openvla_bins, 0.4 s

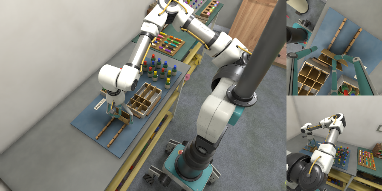R -121 103 883, 0 60 80, -84 -43 33, 44, tips 0 -74 200, 5 3 198, -4 3 198. Base. Camera 1666, 0 -60 -80

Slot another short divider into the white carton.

161 79 120 128 128 128 86 128 128 128 128 128 128 128 128 128 128 128 128
